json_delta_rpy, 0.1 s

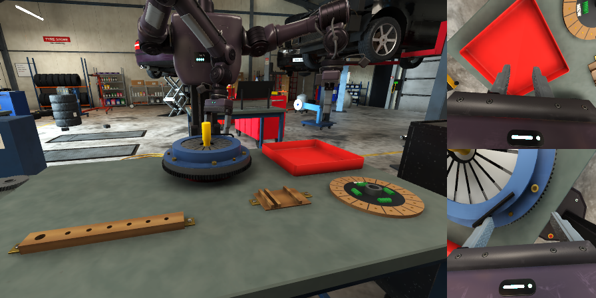R 273 -8 955, 18 -15 -97, -83 -55 -7, 96. L 433 346 1045, 0 0 -100, 77 -64 0, 37. Base. Camera 1073 -163 1135, -93 21 -29, 23 97 -1

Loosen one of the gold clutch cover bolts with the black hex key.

{"left": {"position": {"x": -0.1, "y": 0.3, "z": -0.1}}}
